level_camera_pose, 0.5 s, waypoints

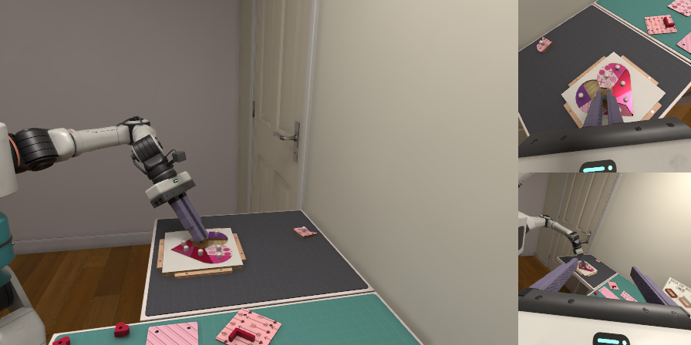R -468 116 334, 73 7 68, 67 -27 -69, 128. L -137 400 772, 55 81 -22, -38 0 -93, 11. Base. Camera 435, 1 28 96, 100 -3 0
R383529333573507568567473431128 L466600443555581478462500407011 B500500500

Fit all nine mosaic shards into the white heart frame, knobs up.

L466601443553581478461500408000
